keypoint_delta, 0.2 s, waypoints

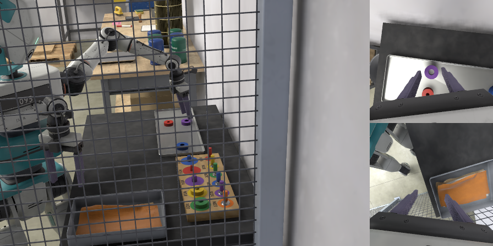R -414 768 1348, 0 100 0, 94 0 -33, 90. L -30 852 2074, 19 98 7, 37 0 -93, 67. Base. Camera 1756, -2 40 92, 100 5 0

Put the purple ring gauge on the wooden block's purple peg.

R500500500 L500519500501501502501500502
